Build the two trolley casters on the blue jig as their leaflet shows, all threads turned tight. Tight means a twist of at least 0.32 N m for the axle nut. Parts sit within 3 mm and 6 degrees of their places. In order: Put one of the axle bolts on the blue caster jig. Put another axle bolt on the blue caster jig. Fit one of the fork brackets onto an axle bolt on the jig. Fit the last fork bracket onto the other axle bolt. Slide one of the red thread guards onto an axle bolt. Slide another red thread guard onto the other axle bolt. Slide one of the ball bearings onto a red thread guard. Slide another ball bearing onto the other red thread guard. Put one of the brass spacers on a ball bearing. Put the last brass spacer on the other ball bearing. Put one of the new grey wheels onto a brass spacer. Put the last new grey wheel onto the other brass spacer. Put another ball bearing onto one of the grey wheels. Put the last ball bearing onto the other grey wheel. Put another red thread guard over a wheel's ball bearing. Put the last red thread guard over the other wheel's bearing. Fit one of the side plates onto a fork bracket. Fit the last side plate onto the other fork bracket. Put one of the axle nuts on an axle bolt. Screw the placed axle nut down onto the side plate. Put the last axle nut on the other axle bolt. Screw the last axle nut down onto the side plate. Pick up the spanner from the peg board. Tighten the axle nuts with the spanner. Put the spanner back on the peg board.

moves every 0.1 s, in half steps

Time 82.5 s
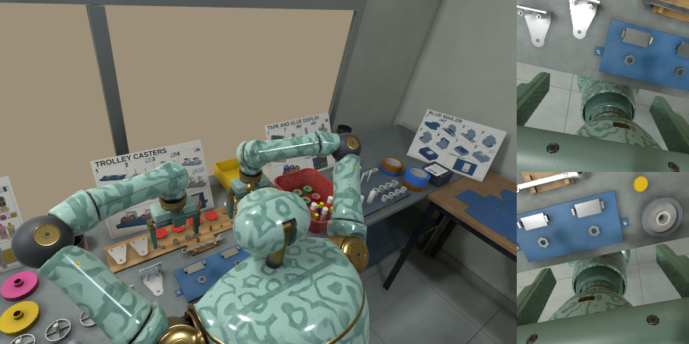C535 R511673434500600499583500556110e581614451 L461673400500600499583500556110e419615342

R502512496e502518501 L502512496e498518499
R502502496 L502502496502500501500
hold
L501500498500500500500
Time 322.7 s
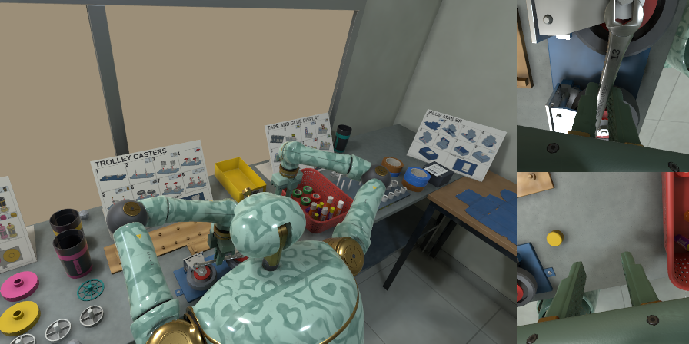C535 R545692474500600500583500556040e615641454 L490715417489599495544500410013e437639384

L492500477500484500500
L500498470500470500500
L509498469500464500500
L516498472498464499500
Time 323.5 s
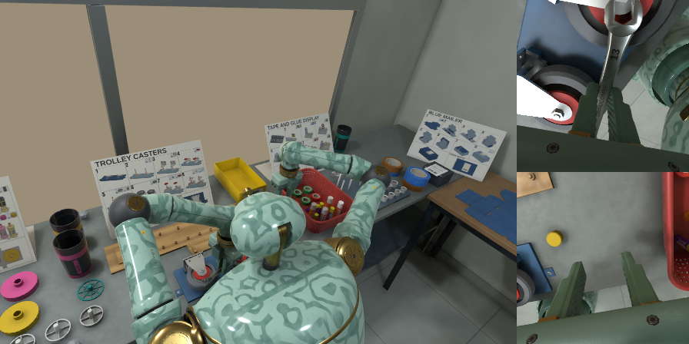C535 R545692474500600500583501556040e615641454 L495715409492599491577500436013e440632382

L499500508500504500500
L490500513500510500500
L487498516500518500500
L483498519500526500500
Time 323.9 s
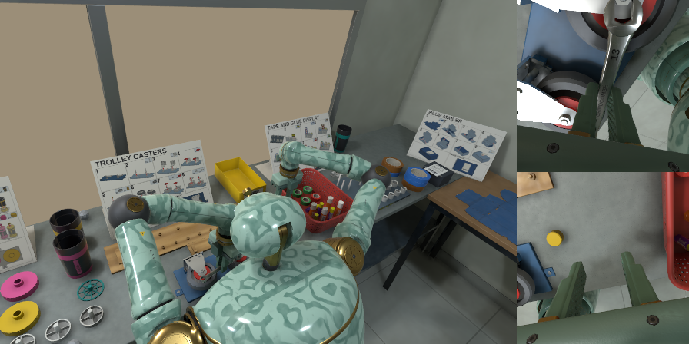C535 R545692474500600500583500556040e615641454 L493715411492599490571499430013e439634383

L483500523502530501500
L485500524504532502500
L485500524504532502500
L488498523502530501500
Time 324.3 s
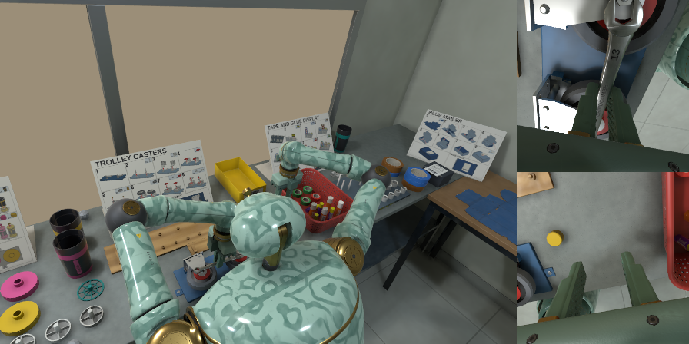C535 R545692474500600500583500556040e615641454 L490716415490599493552499414013e437638383

L496498516502520501500
L505498509
hold
L507500503
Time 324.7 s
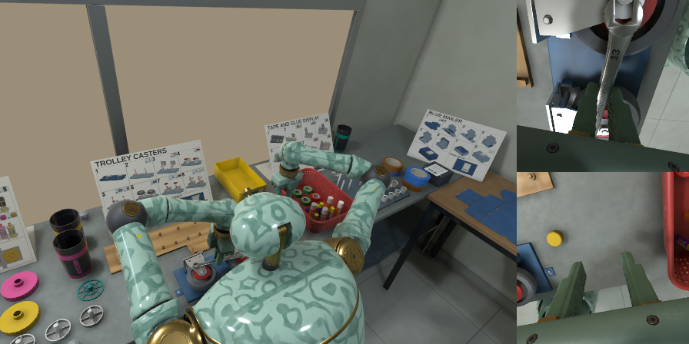C535 R545692474500600500583500556040e615641454 L490715417489599494543500410013e437639384

hold
hold
hold
L497500497
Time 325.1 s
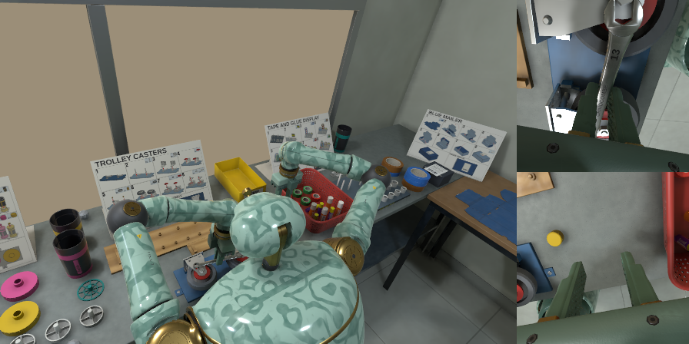C535 R545692474500600500583500556040e615641454 L490715417489599495543500410013e437639384

L491500490500496500500
L492498477500484500500
L498498469500470500500
L509498469500464500500
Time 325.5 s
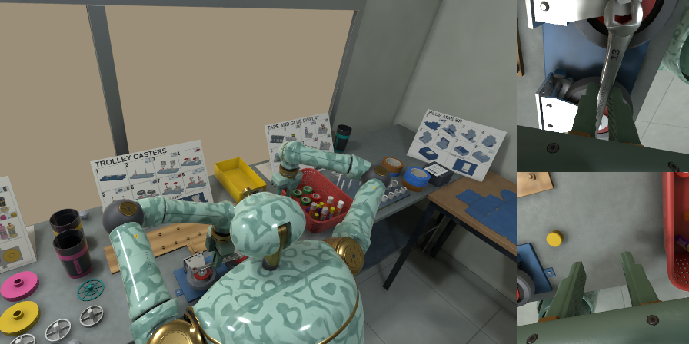C535 R545692474500600500583500556040e615641454 L489715413490599494554500416013e436637382

L518498473498464499500
L525498476498464499500
L530498480500466500500
L524498491500478500500
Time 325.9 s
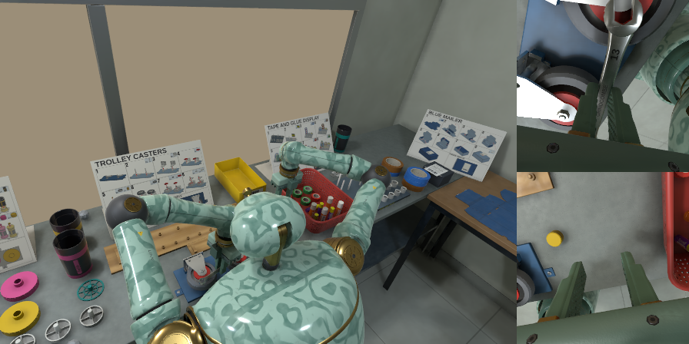C535 R545692474500600500583500556040e615641454 L494715408492599491575500434013e439633382

L513500501500494500500
L501500509500504500500
L492498514500510500500
L487498516500520500500
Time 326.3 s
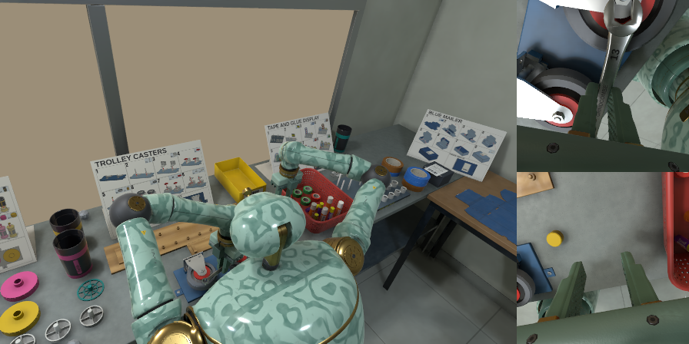C535 R545692474500600500583500556040e615641454 L494716410492599491575500434013e440633383

L484498517501528498500
L485500520501532498500
L486500522502534501500
L488498523502534501500
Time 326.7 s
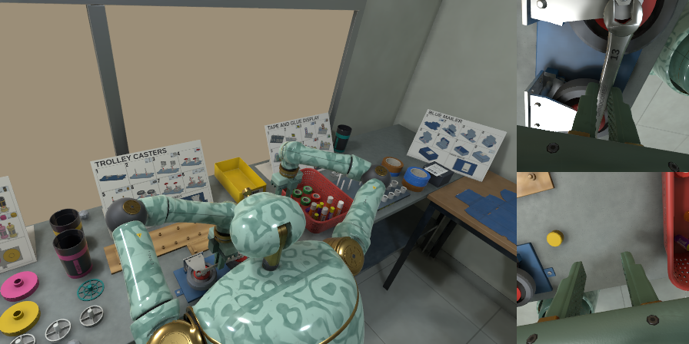C535 R545692474500600500583500556040e615641454 L491716414491599492557499418013e437637383

L490498519502530501500
L496500514502520501500
L504500506
L507498505
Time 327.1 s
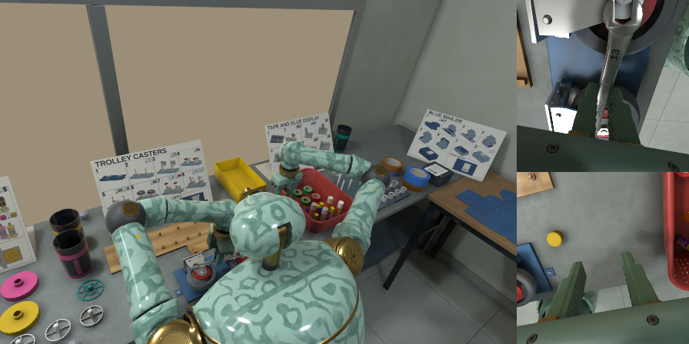C535 R545692474500600500583500556040e615641454 L490715417489599495543500410013e437639384

hold
L503500503
L501500503
hold
hold
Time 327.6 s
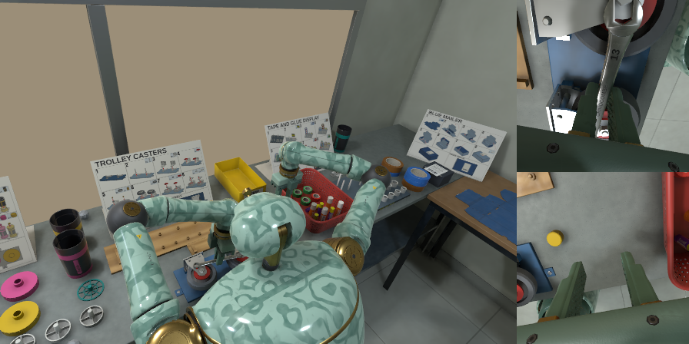C535 R545692474500600500583500556040e615641454 L490715417489599495543500410013e437640384

L495500496
L491500490500494500500
L494498478500482500500
L501498468500470500500
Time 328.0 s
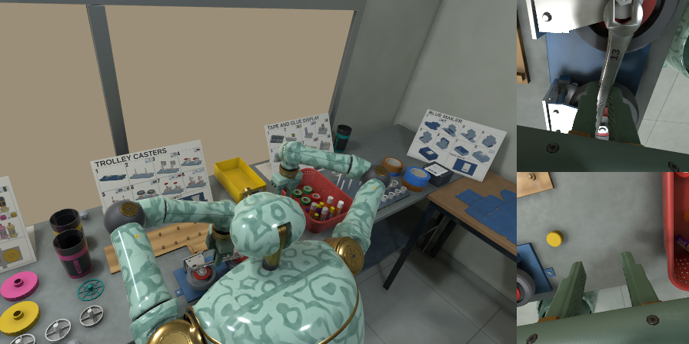C535 R545692474500600500583500556040e615641454 L489716415489599494548500412013e436638382

L510498467500464500500
L514498473500466500500
L511498485500478500500
hold
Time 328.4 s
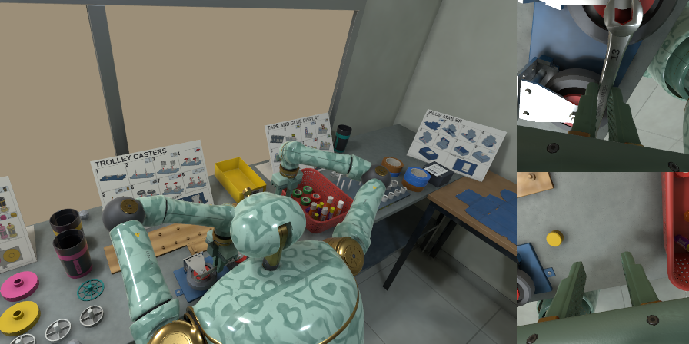C535 R545692474500600500583501556040e615641454 L491715410491599492567500426013e437635381

hold
hold
R496506485500496500500
R488514467500492500500
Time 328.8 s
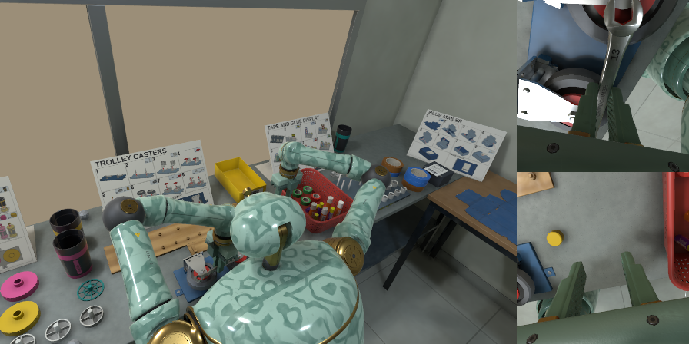C535 R545693473500600500582501557040e615642454 L491715410491599492567500426013e437635381

R482522446500488500500
R476530433500484500500
R471534425500482500500 L501500498499500502500
R469536419500482500500
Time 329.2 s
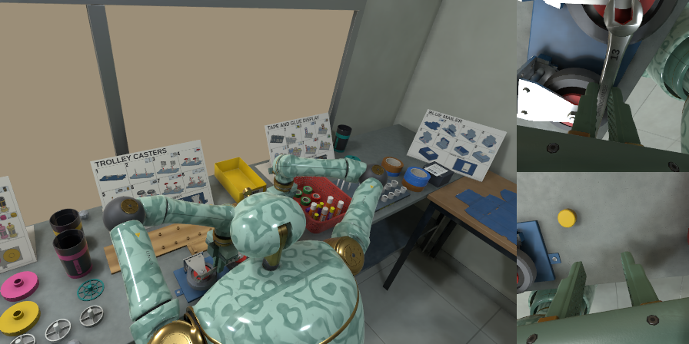C535 R540699459500600500575500566040e612642456 L491716410491599492567500426013e437635381

R473536421499482502500 L498498499500500500500
R474532428499484502500
R480524444500486500500 L501498498
R486516461498490499500
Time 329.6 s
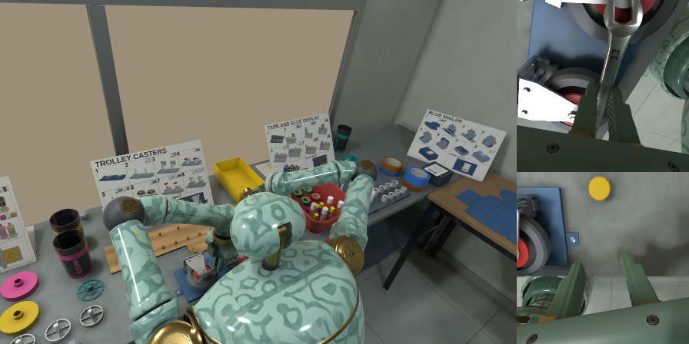C535 R534706444500600501567499574040e604640459 L491715410491599492567500426013e437634381

R493508480
hold
hold
hold
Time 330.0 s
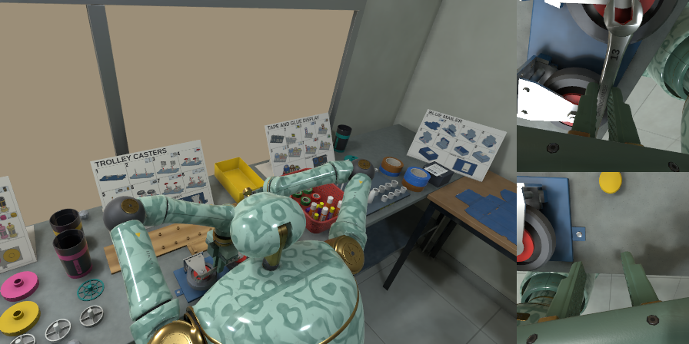C535 R533707442500600499566500575040e602640459 L491715410491599492567500426013e437634381

L506496492500490500500
L512494483500478500500
L519494480500472500500
L523496482500468500500
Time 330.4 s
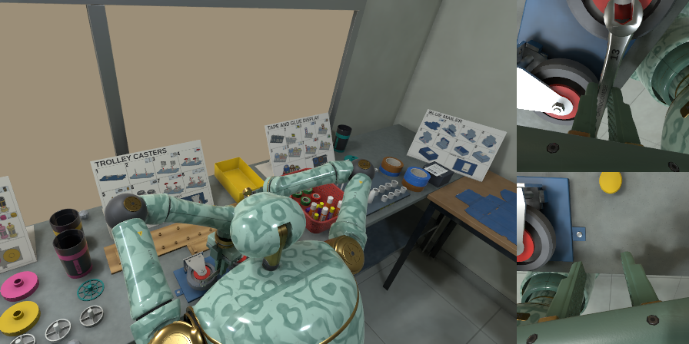C535 R533707442500600499566500575040e602640459 L494715407492599490578500438013e439632381

L526498485500466500500
L526498485500466500500
L527498488500466500500
L526498489500466500500
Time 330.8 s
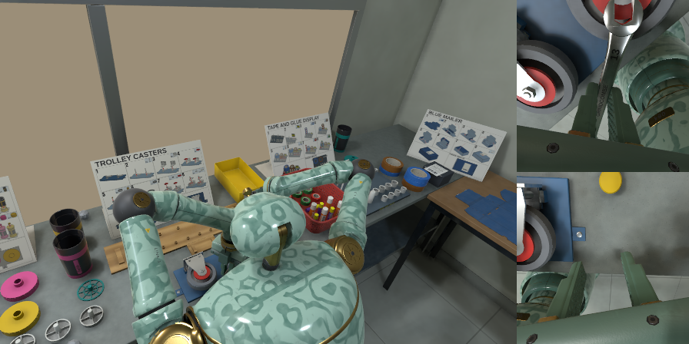C535 R533707442500600499566500575040e602640459 L500715404495599489592500460013e444628382

L527498492500466500500
L529500493498466499500
L529498499500466500500
L528498501500466500500
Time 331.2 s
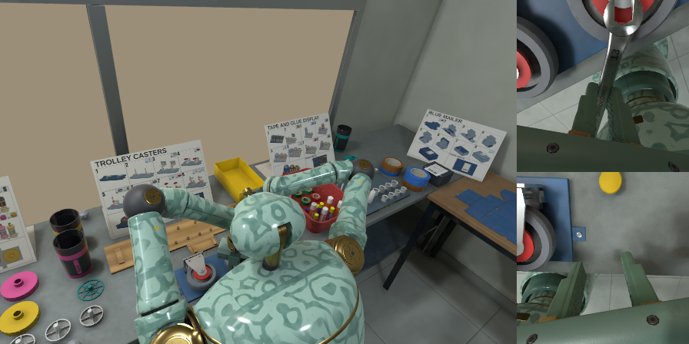C535 R533707442500600499566500575040e602640459 L506715403498599488599501486013e449625382

L526500500501470498500
L522502500501476498500
L511502500500486500500
L504500500
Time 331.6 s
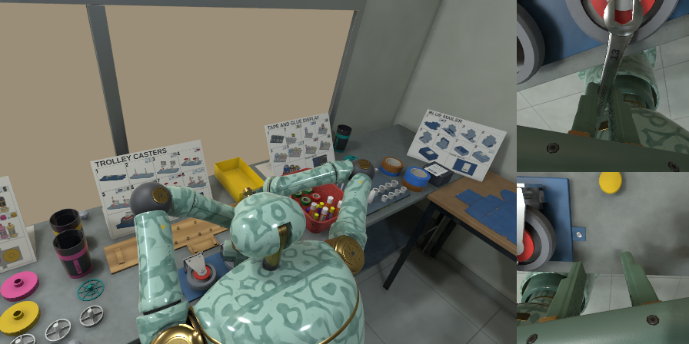C535 R533707442500600499566500575040e602640459 L509715403500599487600500501013e453623383

hold
hold
L499500497
L502502496
L502502501
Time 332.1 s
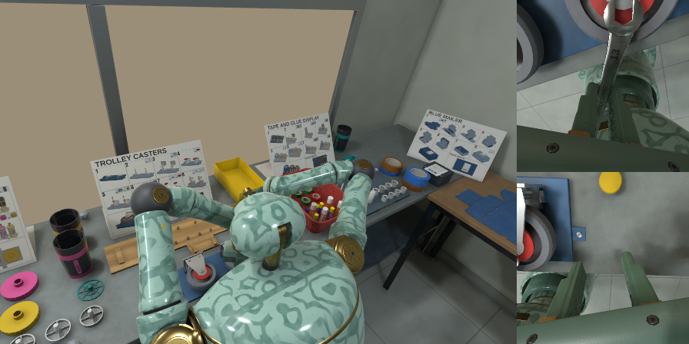C535 R533707442500600499566500575040e602640459 L509716403500599487600500500013e453623383

L501500507
L493498506500504500500
L484498502500508500500
L478498501500518500500
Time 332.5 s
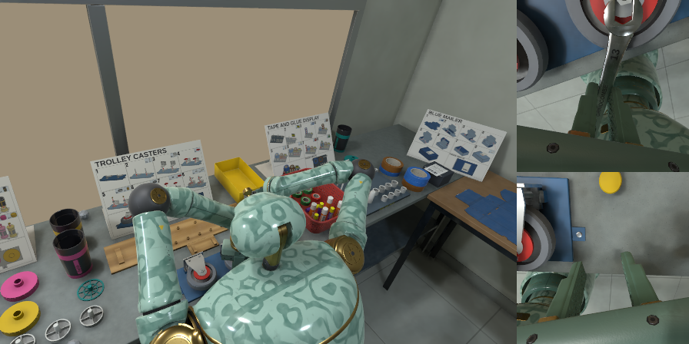C535 R533707442500600499566500575040e602640459 L507716404500599487600500496013e452624383

L475500502500528500500
L474500504502532501500
L475500507502532501500
L476498509500532500500
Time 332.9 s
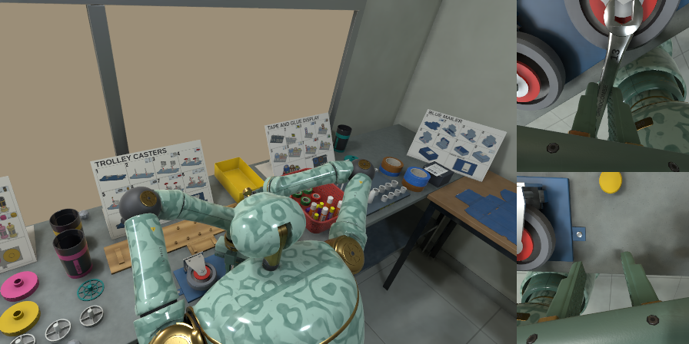C535 R533707442500600499566500575040e602640459 L502716405497599488596500471013e447627383

L478498515499532502500
L487500514501520503500
L499500508
L503500503
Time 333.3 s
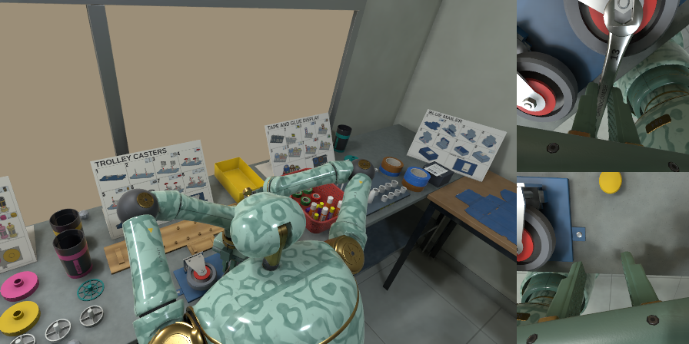C535 R533707442500600499566500575040e602640459 L500716408495599489591500460013e445629383

L505500504
hold
L502498501
hold
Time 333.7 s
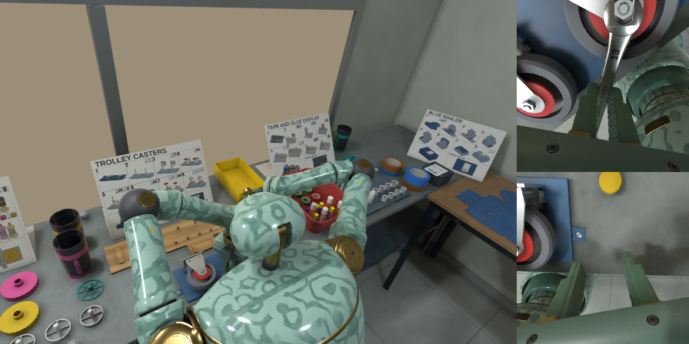C535 R533707442500600499566500575040e602640459 L500716408495599489592501460013e445630384

hold
hold
L493500501501512498500
L484500506501524498500
